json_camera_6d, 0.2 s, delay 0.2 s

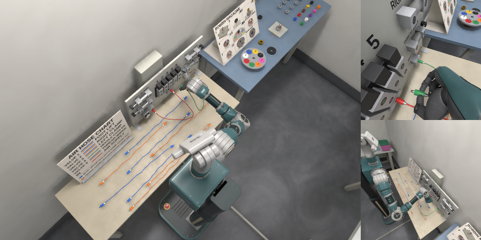R 11 -197 1720, -62 26 74, 58 -48 66, 1, tips 17 35 106, 19 56 107, 7 45 63, -10 43 56, -22 42 51. Base. Camera 1702, 4 -39 -92
{"arm": {"position": [0.011, -0.197, 1.720], "rotation": [-0.524, -0.840, -0.145, 0.584, -0.478, 0.656], "gripper": 0.001, "thumb": [0.017, 0.035, 0.106], "index": [0.019, 0.056, 0.107], "middle": [0.007, 0.045, 0.063], "ring": [-0.010, 0.043, 0.056], "little": [-0.022, 0.042, 0.051]}, "base": [0.000, 0.000, 0.000]}

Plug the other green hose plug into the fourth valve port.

{"arm": {"position": [-0.008, -0.214, 1.727], "rotation": [-0.502, -0.853, -0.144, 0.633, -0.476, 0.611], "gripper": 0.000, "thumb": [0.017, 0.041, 0.103], "index": [0.020, 0.050, 0.104], "middle": [0.007, 0.045, 0.063], "ring": [-0.010, 0.043, 0.056], "little": [-0.022, 0.042, 0.050]}, "base": [0.000, 0.000, 0.000]}
